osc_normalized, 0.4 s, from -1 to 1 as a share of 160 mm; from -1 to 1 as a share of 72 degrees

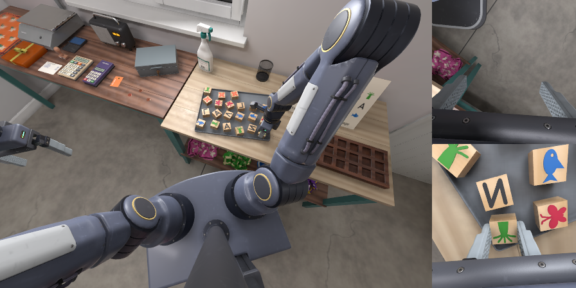R 329 -328 30, 0 0 -100, 72 -70 0, 36. L 289 412 294, 0 0 -100, 0 100 0, 110. Base. Head -14 66. Camera 29 -15 709, 39 -10 -91, -25 -97 0

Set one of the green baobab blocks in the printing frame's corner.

[-0.002, -0.002, 0.170, -0.001, -0.005, 0.000, 0.45, -0.002, 0.000, 0.000, 0.000, 0.000, 0.000, -1.00, 0.000, 0.000, 0.000, 0.000, 0.000]
